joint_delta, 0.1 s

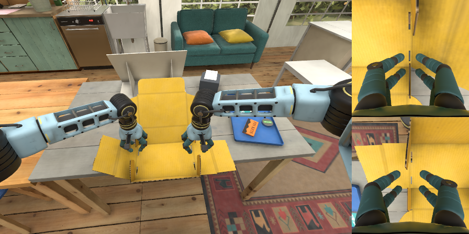R joints 96 35 -111 101 -89 71 156, 461 -122 876, 0 0 -100, 1 100 0, 37, tips 19 -27 131, 19 26 131, -19 27 131, -19 -27 131. L joints 79 30 -95 83 -99 79 143, 513 122 839, 0 0 -100, 2 100 0, 22, tips 19 18 131, 19 -20 131, -19 -18 131, -19 19 131. Torso joints 689. Base. Head -6 46. Camera 134 -10 1390, 69 -7 -72, -10 -99 0

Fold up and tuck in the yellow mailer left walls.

R458490480477467463504499t500500500i500500500m500500500r500500500 L500500500500499499500493t500496500i500504500m500505500r500496500 B500500500
